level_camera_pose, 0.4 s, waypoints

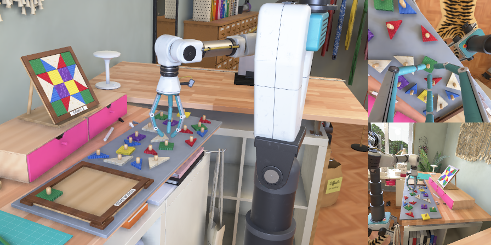R -36 506 1221, 0 100 0, -10 0 -100, 27, tips 0 -20 199, 17 10 199, -17 10 199. Base. Camera 572, 1 36 93, 100 -4 0
R491626555500600500490500400027t500500500i500500500m500500500 B500500500

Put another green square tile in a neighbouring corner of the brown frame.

R490630556500600500490500400027 B500499500
